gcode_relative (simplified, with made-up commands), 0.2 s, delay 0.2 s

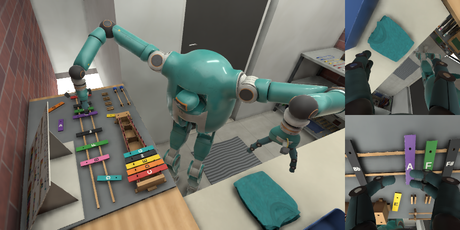R 341 -530 892, 1 0 -100, -60 -80 -1, 27, tips 0 -22 130, 12 21 131, -12 21 131. L 339 402 1081, 0 0 -100, 0 -100 0, 126, tips 0 75 145, 12 -74 147, -12 -74 147. Base. Camera 929 256 1646, -70 -31 -65, -46 89 8

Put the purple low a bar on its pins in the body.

T1 G91 G1 X0.3 Y-2.1 Z-9.9 A0.0 B0.0 C0.0 S26.7
